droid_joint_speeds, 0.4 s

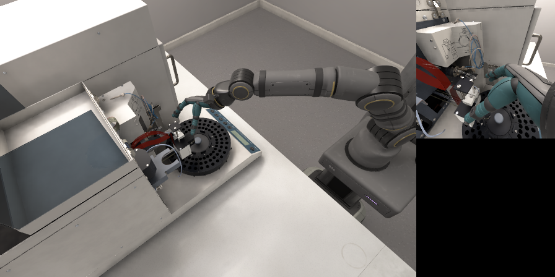R joints 18 32 -31 69 21 31 56, 570 -385 269, 71 7 -70, 1 -100 -9, 81, tips 13 -10 103, 18 89 104, 3 90 105. Torso joints 531. Camera 744 36 818, -29 -49 -82, -80 60 -7

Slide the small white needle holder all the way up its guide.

[-0.01, 0.21, 0.00, -0.13, 0.02, -0.06, 0.10, 0.29, 0.000, 0.042, 0.003, 0.000, -0.042, 0.003, 0.000, -0.043, 0.000, 0.000]
